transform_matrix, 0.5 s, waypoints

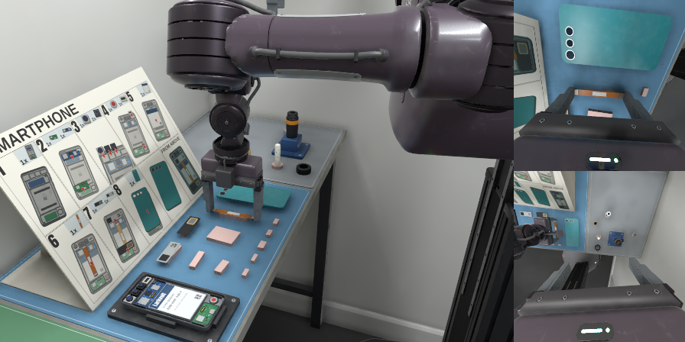R 365 -277 378, 0 0 -100, 0 -100 0, 110. L 416 -38 22, 0 0 -100, -99 16 0, 92. Base. Camera 234 730 548, 15 -86 -48, -99 -17 -1
right matrix: 1.000 -0.001 -0.002 0.365 -0.001 -1.000 0.002 -0.277 -0.002 -0.002 -1.000 0.378; gripper: 0.110
left matrix: -0.160 -0.987 0.002 0.416 -0.987 0.160 0.001 -0.038 -0.001 -0.001 -1.000 0.022; gripper: 0.092
base: 0.000 0.000 0.000

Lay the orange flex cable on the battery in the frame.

right matrix: 1.000 -0.001 -0.004 0.364 -0.001 -1.000 0.001 -0.277 -0.004 -0.001 -1.000 0.379
left matrix: -0.169 -0.986 0.000 0.423 -0.986 0.169 0.002 0.022 -0.002 0.000 -1.000 0.049; gripper: 0.089
